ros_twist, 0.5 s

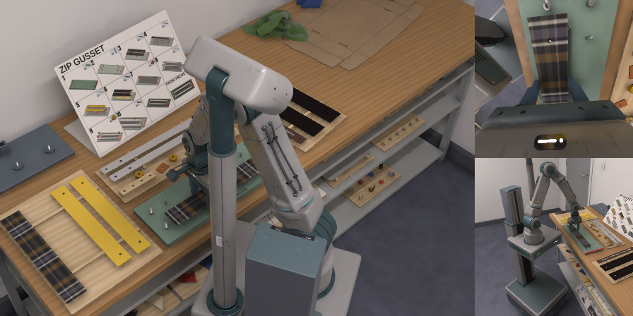R 215 326 52, 0 1 -100, 48 88 1, 57. Base. Camera -816 -141 1379, 65 23 -72, 34 -94 0

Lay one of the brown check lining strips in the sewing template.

twist: {linear: {x: 0.000, y: 0.001, z: -0.019}, angular: {x: 0.00, y: 0.00, z: 0.00}}
gripper: {position: 0.051}
cmd_vel: {linear: {x: 0.000, y: 0.000}, angular: {z: 0.000}}
